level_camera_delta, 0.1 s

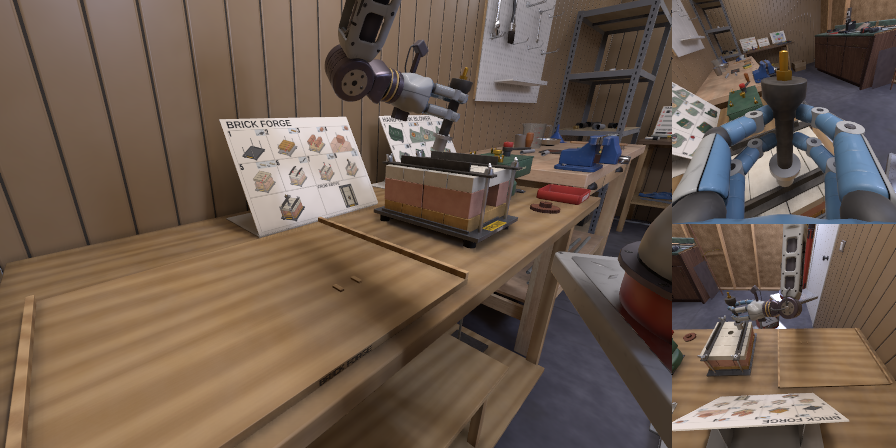R 247 -10 712, 89 23 39, 37 14 -92, 19, tips 18 -17 146, 18 18 146, -18 15 146, -18 -15 145. Base. Camera 1096, 0 34 94, 100 1 0

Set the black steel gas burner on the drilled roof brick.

R528510525498487481485t500527487i500463479m500463477r500534480 B500500500
